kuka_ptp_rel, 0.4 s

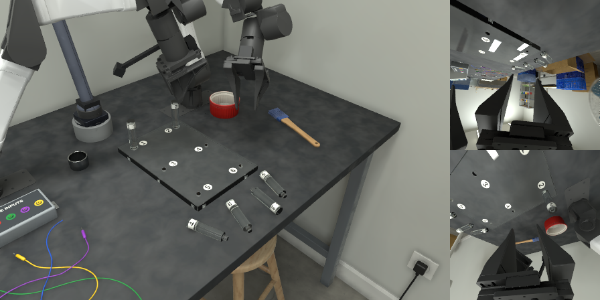R joints 71 34 54 72 91 2, 205 128 152, 12 33 -94, -94 35 0, 44. L joints -6 -19 125 48 51 -59, 332 247 129, 40 -60 -69, 87 48 9, 44. Camera 865 -375 597, -56 58 -60, 71 71 2

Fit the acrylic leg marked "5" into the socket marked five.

R: PTP_REL {A1 -13.89, A2 -7.59, A3 5.01, A4 2.63, A5 -0.02, A6 0.29}
L: PTP_REL {A1 6.10, A2 6.85, A3 -2.95, A4 -8.73, A5 11.13, A6 18.73}
L: GRIP(43.2)
